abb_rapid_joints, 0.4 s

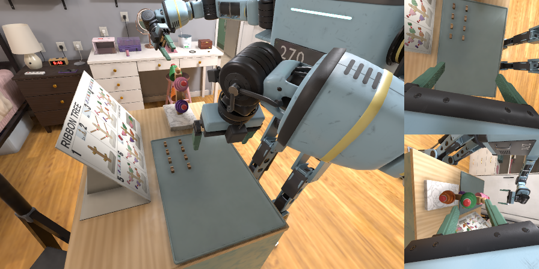R joints 82 84 -85 68 148 -105 -33, 323 -517 266, -14 86 -49, -22 46 86, 55. L joints 86 37 -77 104 94 -80 141, 425 86 233, -9 -36 -93, -97 25 -1, 110. Torso joints 509. Base. Camera 637 368 530, -39 -68 -62, -88 47 4
T_ROB_R: MoveAbsJ [81.9,84.1,-85.5,67.7,147.6,-105.3,-32.9], vmax, fine, tool0;
T_ROB_R: g_MoveTo 55.5;
T_ROB_L: MoveAbsJ [86.1,36.6,-76.8,104.0,94.3,-80.1,140.7], vmax, fine, tool0;
T_ROB_L: g_MoveTo 109.8;
Set_torso [509.1];
Set_base [0.0,0.0,0.0];

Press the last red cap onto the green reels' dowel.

T_ROB_R: MoveAbsJ [82.1,84.0,-85.2,67.3,147.4,-106.0,-32.3], vmax, fine, tool0;
T_ROB_R: g_MoveTo 109.9;
Set_base [0.0,0.1,0.0];
